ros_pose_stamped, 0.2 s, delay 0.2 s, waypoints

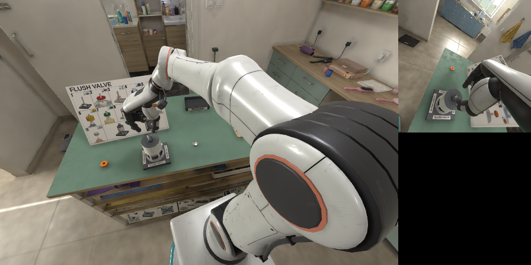R 481 174 200, 1 2 -100, 42 91 2, 24, tips 21 35 177, 21 99 178, 9 62 105, -14 57 94, -30 55 84. Camera 14 128 647, 62 -25 -75, -37 -93 0
pose: {position: {x: 0.4810, y: 0.1741, z: 0.2005}, orientation: {x: 0.216, y: 0.976, z: 0.012, w: 0.004}}
gripper: {position: 0.0242}
thumb: {thumb_x: 0.0208, thumb_y: 0.0346, thumb_z: 0.1766}
index: {index_x: 0.0212, index_y: 0.0985, index_z: 0.1782}
middle: {middle_x: 0.0092, middle_y: 0.0616, middle_z: 0.1054}
ring: {ring_x: -0.0142, ring_y: 0.0572, ring_z: 0.0937}
little: {little_x: -0.0302, little_y: 0.0553, little_z: 0.0842}

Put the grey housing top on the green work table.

pose: {position: {x: 0.4815, y: 0.1727, z: 0.1958}, orientation: {x: 0.215, y: 0.977, z: 0.002, w: 0.001}}
gripper: {position: 0.0241}
thumb: {thumb_x: 0.0210, thumb_y: 0.0345, thumb_z: 0.1766}
index: {index_x: 0.0219, index_y: 0.0988, index_z: 0.1781}
middle: {middle_x: 0.0091, middle_y: 0.0619, middle_z: 0.1050}
ring: {ring_x: -0.0143, ring_y: 0.0571, ring_z: 0.0937}
little: {little_x: -0.0299, little_y: 0.0552, little_z: 0.0842}
